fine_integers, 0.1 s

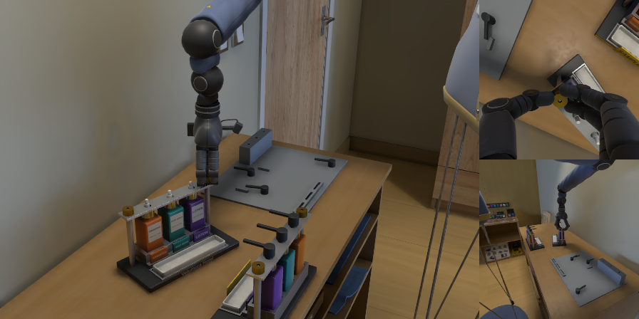R 717 -207 165, 1 1 -100, 3 100 1, 11, tips 0 -19 158, 15 9 159, -15 19 162. Base. Camera 705 1090 841, -5 -90 -43, -100 5 1
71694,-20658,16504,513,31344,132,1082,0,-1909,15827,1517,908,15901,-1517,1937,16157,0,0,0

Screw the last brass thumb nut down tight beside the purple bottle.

71706,-20660,16458,504,31346,14,17,0,-609,15103,1517,400,15550,-1517,130,15245,-2,-1,-3
